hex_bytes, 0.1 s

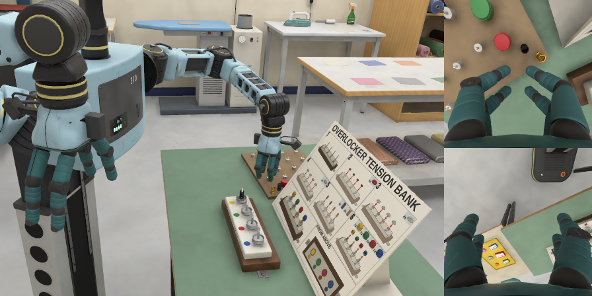R -191 312 482, 0 100 0, 28 0 96, 112, tips 19 -66 131, 19 66 131, -19 66 131, -19 -66 131. L 167 604 1084, 0 100 0, -36 0 -93, 21, tips 18 19 131, 19 -19 131, -19 -19 131, -19 19 131. Base. Camera 660, 2 44 90, 100 -5 0

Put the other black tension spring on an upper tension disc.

80080080080080080000080080080080080080080080080080080080083380E7ED7EA7BD5AFCE0800800800800800800800800800800800800800800800
